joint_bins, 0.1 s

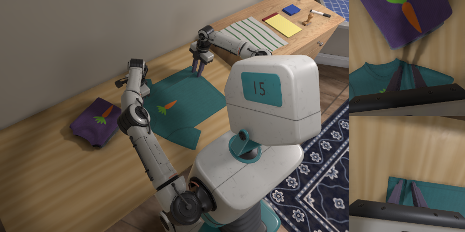R joints 103 29 -123 46 -63 79 -82, 619 -340 15, 1 0 -100, -100 -5 -1, 31. L joints 103 -1 -124 43 -55 78 -51, 599 50 14, 0 -1 -100, 100 4 0, 32. Torso joints 201. Base. Camera -59 455 1027, 41 -41 -81, -60 -79 10

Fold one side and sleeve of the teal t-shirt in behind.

128 127 128 126 128 129 127 41 128 128 128 129 128 128 128 43 128 128 128 128
